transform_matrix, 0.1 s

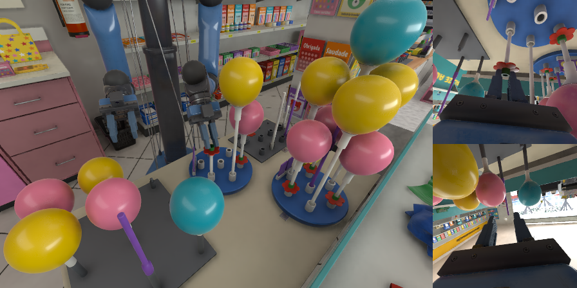R 577 -209 1025, 97 -1 -26, 1 100 0, 38. L 599 21 943, 64 1 -77, -1 100 0, 17. Base. Camera 1042 -146 1314, -73 30 -62, 37 93 1
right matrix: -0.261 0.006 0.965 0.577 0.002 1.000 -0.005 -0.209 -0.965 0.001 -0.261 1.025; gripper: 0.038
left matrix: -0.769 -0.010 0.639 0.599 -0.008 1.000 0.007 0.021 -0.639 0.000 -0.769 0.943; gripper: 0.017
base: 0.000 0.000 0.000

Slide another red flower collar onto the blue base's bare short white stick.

right matrix: -0.261 0.005 0.965 0.577 0.001 1.000 -0.005 -0.208 -0.965 0.000 -0.261 1.025
left matrix: -0.769 -0.019 0.639 0.599 -0.014 1.000 0.012 0.020 -0.639 0.001 -0.769 0.939; gripper: 0.000
